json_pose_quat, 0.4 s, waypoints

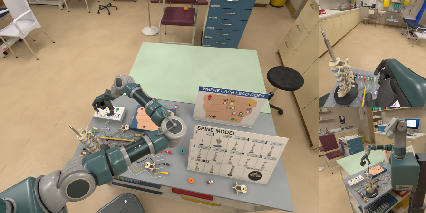R 385 -314 276, -27 42 -87, 82 57 2, 32, tips 16 15 110, 15 80 113, 6 43 74, -10 40 66, -22 39 60. Base. Camera -174 -336 969, 50 -29 -82, -55 -83 -5
{"arm": {"position": [0.385, -0.314, 0.276], "rotation": [0.226, -0.444, -0.857, -0.128], "gripper": 0.032, "thumb": [0.016, 0.015, 0.110], "index": [0.015, 0.080, 0.113], "middle": [0.006, 0.043, 0.074], "ring": [-0.010, 0.040, 0.066], "little": [-0.022, 0.039, 0.060]}, "base": [0.000, 0.000, 0.000]}

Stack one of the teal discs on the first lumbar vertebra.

{"arm": {"position": [0.389, -0.422, 0.226], "rotation": [0.203, -0.584, -0.769, -0.163], "gripper": 0.023, "thumb": [0.016, 0.023, 0.109], "index": [0.016, 0.073, 0.111], "middle": [0.006, 0.044, 0.071], "ring": [-0.010, 0.040, 0.063], "little": [-0.021, 0.040, 0.057]}}
